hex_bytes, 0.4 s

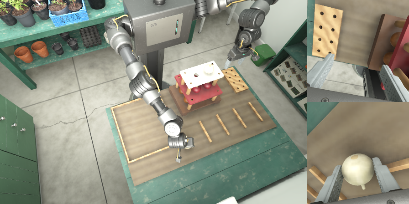R 187 1027 285, 38 91 16, -93 37 4, 51. L 454 820 690, 0 100 0, -93 0 -36, 80. Base. Camera 1068, 0 88 48, 100 0 0

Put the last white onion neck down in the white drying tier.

7997766BF82E7E57C298580080080080080080046C800800800
